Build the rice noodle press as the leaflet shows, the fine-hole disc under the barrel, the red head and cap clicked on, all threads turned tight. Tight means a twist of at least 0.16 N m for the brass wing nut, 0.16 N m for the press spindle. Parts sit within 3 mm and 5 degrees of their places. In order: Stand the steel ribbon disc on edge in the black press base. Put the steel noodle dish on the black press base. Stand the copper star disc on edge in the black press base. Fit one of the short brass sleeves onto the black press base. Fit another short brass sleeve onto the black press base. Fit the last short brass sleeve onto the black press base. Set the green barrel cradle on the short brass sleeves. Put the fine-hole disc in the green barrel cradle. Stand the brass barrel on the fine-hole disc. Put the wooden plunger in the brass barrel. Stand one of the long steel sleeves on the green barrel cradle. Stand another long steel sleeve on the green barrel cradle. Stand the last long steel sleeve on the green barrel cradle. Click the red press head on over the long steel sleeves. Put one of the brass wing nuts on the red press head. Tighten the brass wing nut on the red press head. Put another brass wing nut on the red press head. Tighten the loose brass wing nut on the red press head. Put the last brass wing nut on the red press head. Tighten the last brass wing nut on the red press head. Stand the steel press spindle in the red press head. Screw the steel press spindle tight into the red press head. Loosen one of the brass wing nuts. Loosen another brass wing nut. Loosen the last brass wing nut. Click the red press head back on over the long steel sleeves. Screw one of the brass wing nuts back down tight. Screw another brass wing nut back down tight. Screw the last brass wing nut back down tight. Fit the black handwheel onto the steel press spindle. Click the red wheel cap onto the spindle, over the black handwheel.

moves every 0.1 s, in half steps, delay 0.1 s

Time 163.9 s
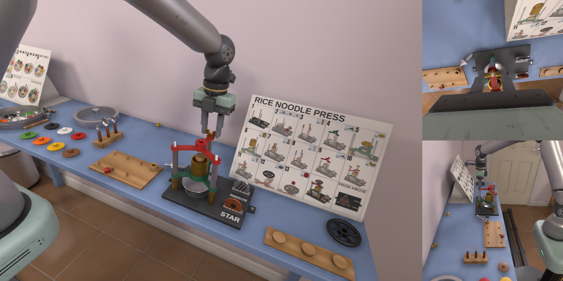C530 R507578390500600500590500457035e437481347

hold
hold
hold
hold
R498480499
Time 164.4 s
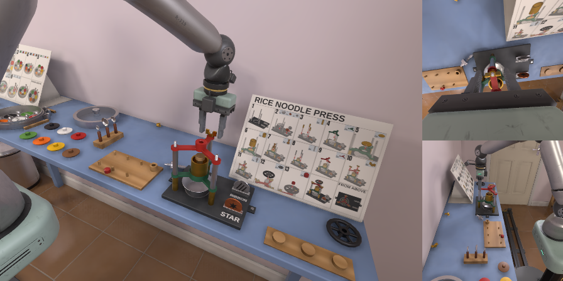C530 R507578390500600500589500455050e437481348

R499462502
R500460512502502497500
R501476529505506496488
R502512555510512492500
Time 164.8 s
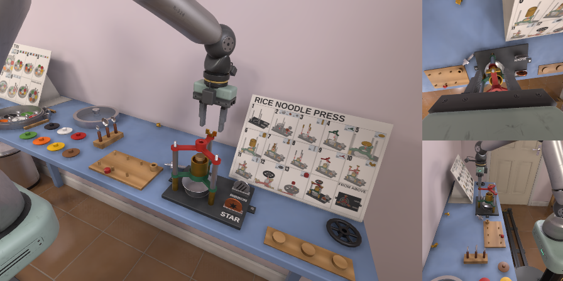C530 R507571391501600500589499455050e434480347

R501548580513516487500
R501566594515518483500
R501570599518520483500
R501572599519522484500
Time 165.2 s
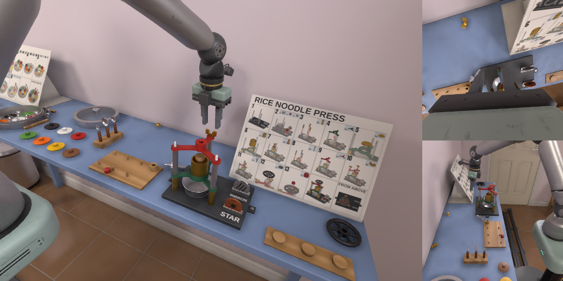C530 R508579407511599508583496445038e435482353

R500572600522522483500
R501570603522520483500
R500570600521520485500
R499570598522518487500
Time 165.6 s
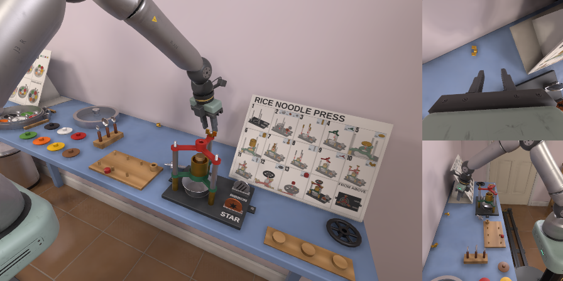C530 R508595428525595520573495432038e437490366

R500568589522516487500
R501560559515512490500
R500548531508506495500
R501528510
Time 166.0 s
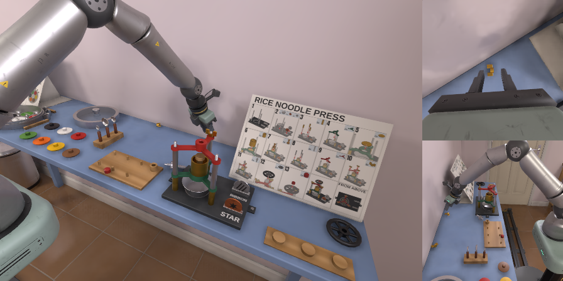C530 R508609446535589529564500423038e437501380

R501512503501500498500
hold
hold
hold
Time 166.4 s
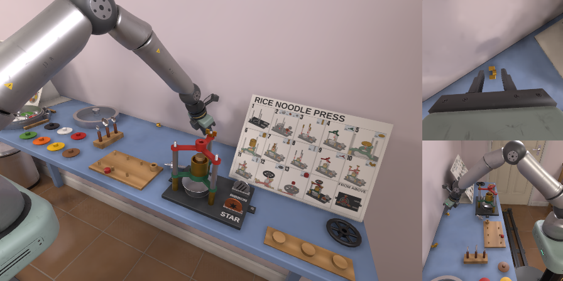C530 R508613448536588530563500422038e437503382

R500520500
R501538503500498500500
R501540503
R500528500
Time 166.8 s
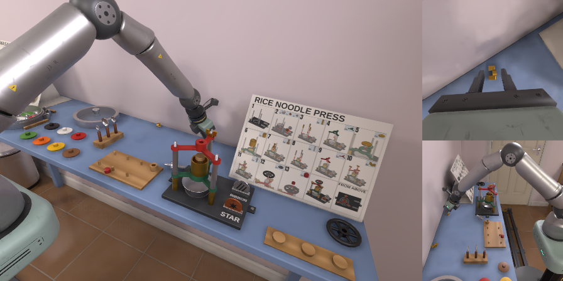C530 R508618448536588530564500423038e438505383

R498516499
hold
R500500500500500500462
hold
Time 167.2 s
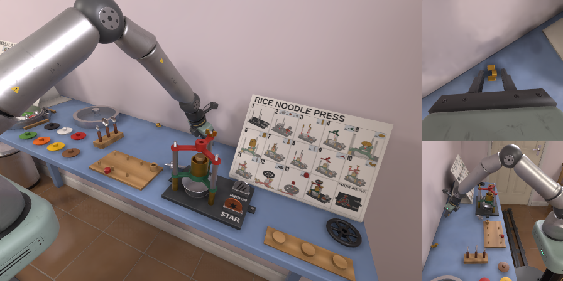C530 R508621448536588530564500423038e439508385

hold
hold
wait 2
R500478500500502500500
R495458492500504500500
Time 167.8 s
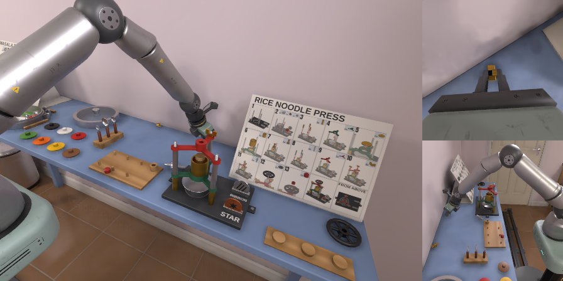C530 R508621448536588530564500423019e439508384

R480460464500518500500
R467480435499532502500
R463504431500534500500
R469524439498528499500
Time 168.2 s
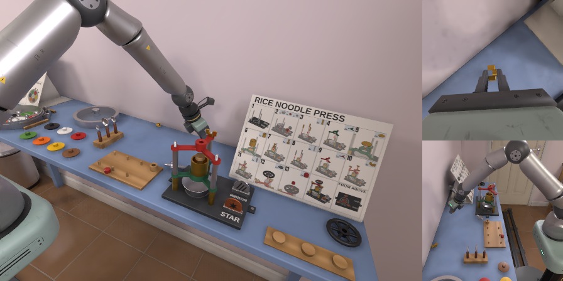C530 R503614439540588524551501414019e431500384

R481534465498516499500
R494532487
R500520496500502500500
R500508500500502500517
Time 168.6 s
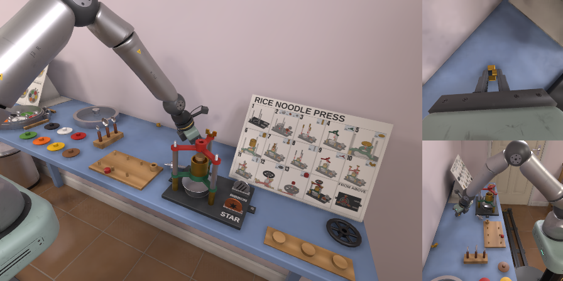C530 R500620432543588519541500409019e425500387

R499502502500500500500
R500502500
hold
R500500500
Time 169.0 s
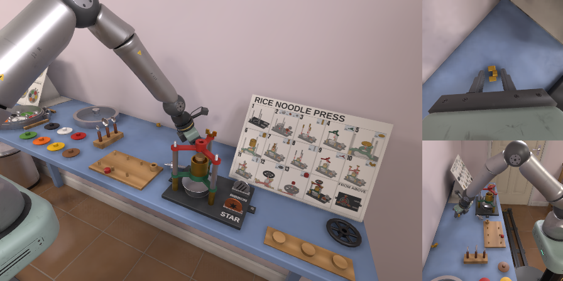C530 R500621432543588519541500409036e425501388

hold
hold
hold
hold
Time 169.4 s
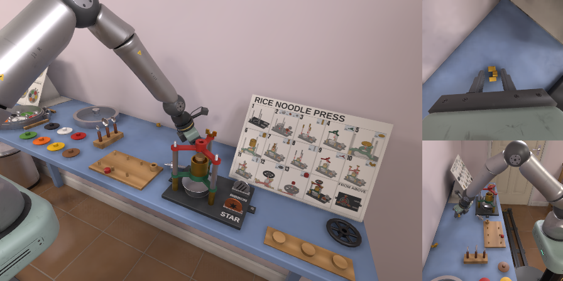C530 R500621432543588519541500409036e425501388

hold
R500478500
R500456500497498501500
R498450499486486501500
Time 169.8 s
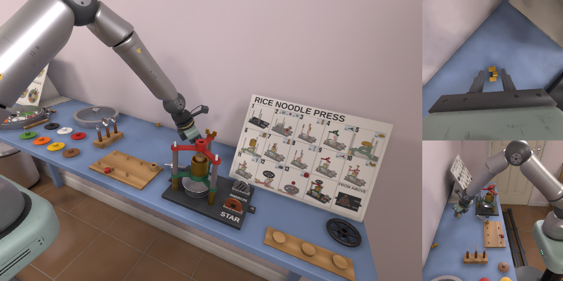C530 R500618432543588519541500409036e424500387

R500456500471468501518
R502468501454448503500
R502482497442432507500
R502494497438424514500
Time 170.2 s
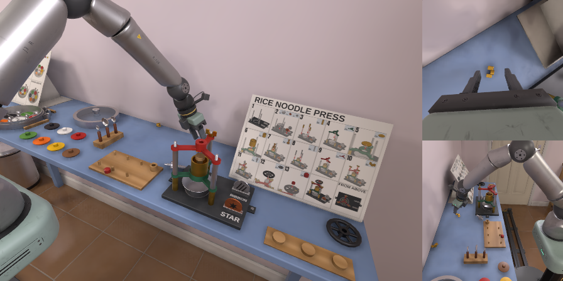C530 R500609432537593507567479429054e423496384

R503496495437422518500
R502498497441420525500
R501500498445422530500
R502500497448426532500
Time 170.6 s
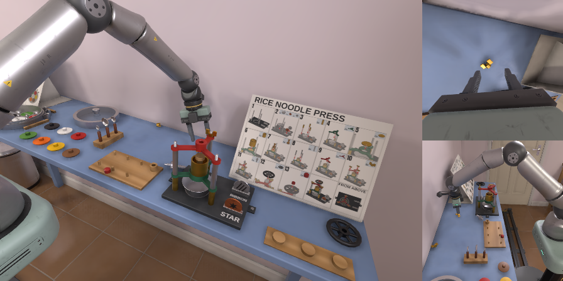C530 R500608431525595482596473492054e432503385

R501504498454432533500
R501518498470452526500
R501530498484476514500
R498524499494490506500
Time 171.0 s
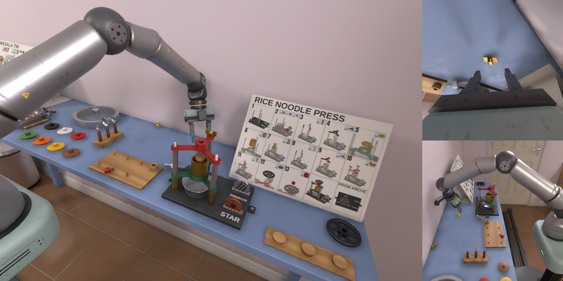C530 R500611431517592464592498538054e440514389

hold
R501502498
hold
hold
hold
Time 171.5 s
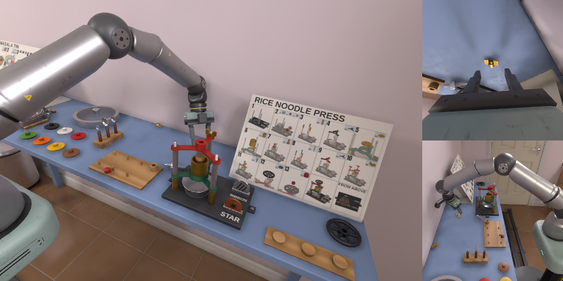C530 R500613431516592463591500541054e441517390

R497518501
R496534500502500501500
R498538499
R501530498
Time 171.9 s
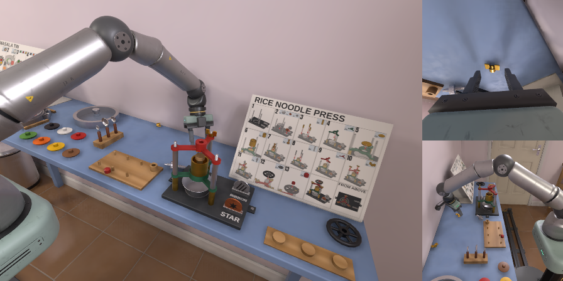C530 R500618431516592464591500541054e442518390

R500520500
R500508500
hold
hold
R500502500500500500460
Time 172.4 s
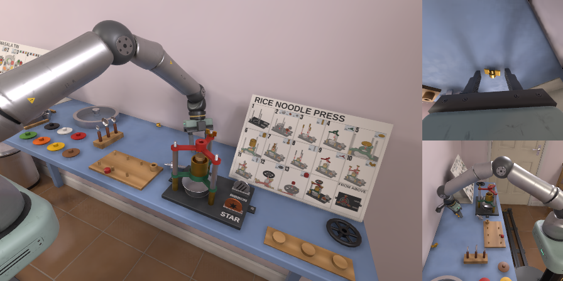C530 R500621431516592464591500541054e442521391

R500502500500500500460
R500502500500500500460
hold
hold
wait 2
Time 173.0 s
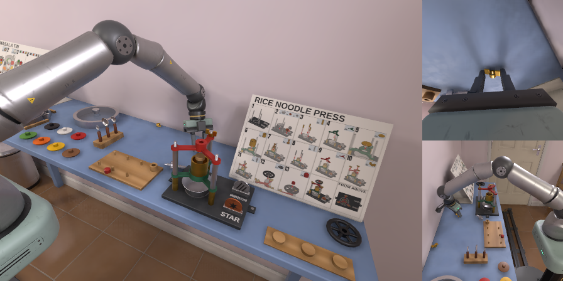C530 R500621431516592464591500541034e442520391

hold
R500482500
R501456498502500501500
R503422483511500505500
R505402468519502507500
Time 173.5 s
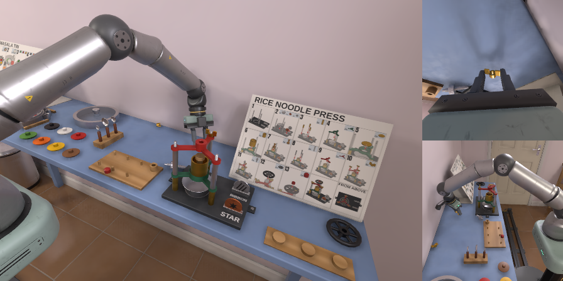C530 R500615430515593466591500541034e442518390

R506390459524502510500
R505392456528500512500
R508392451528500512500
R508392449529502513500
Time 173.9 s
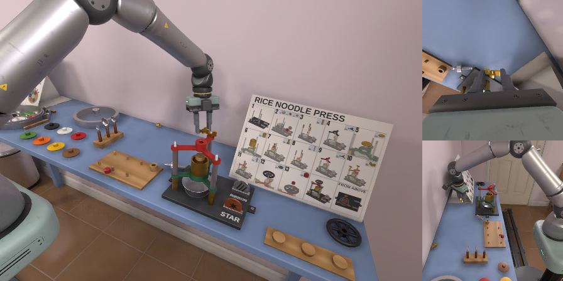C530 R502591421509598484592498540034e441497373

R508400444535502516500
R510410434541502518500
R514430419549502520500
R514452408555500524500
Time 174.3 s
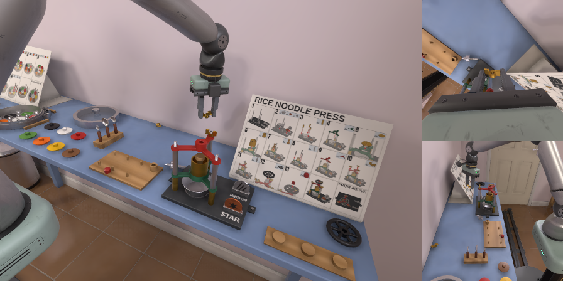C530 R503570407497599512592498538034e438483351

R517476398561500527500
R518492394565502528500
R518498394565502528500
R519502392565502528500
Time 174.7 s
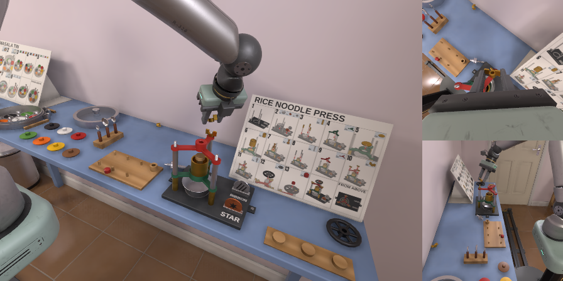C530 R507565385481581555593498536034e440479327

R519508395562500528500
R518512401557500525500
R513526433541500518500
R506536464522500511500
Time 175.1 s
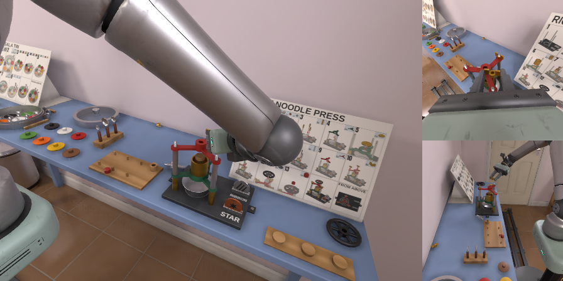C530 R510567363469546583594499535034e452489307

R503526488
R500510496502500501500
hold
hold
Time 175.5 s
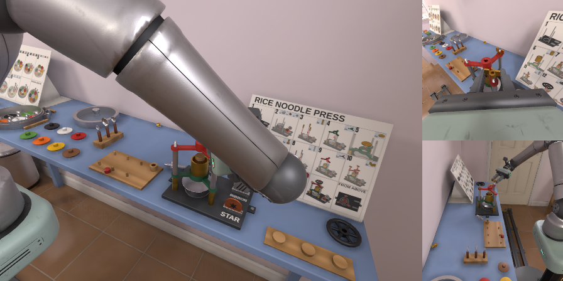C530 R511571360468539586594500535034e457495302

hold
R500508500
R499516502
R499518502
R500514500
